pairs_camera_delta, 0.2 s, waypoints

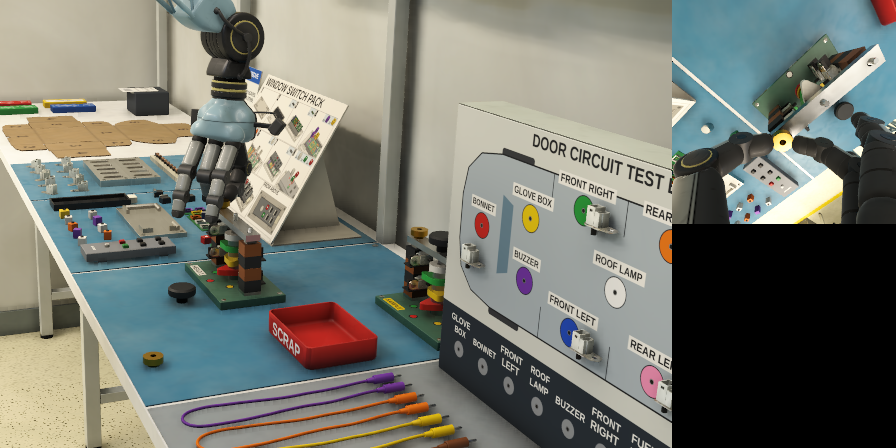R -194 -38 1642, -8 98 19, -34 15 -93, 21, tips 0 -25 158, 30 96 176, 0 20 160, -30 96 176. Base. Camera 564, 4 -96 -28

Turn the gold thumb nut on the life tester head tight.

position x=+0 y=+0 z=+0 rotation rx=+1.0 ry=-24.4 rz=-7.2 grip=+5 thumb thumb_x=+0 thumb_y=-4 thumb_z=+0 index index_x=+0 index_y=+0 index_z=+0 middle middle_x=+0 middle_y=+3 middle_z=+0 ring ring_x=+0 ring_y=+0 ring_z=+0 | base forward=+0 left=+0 turn_left=+0.0
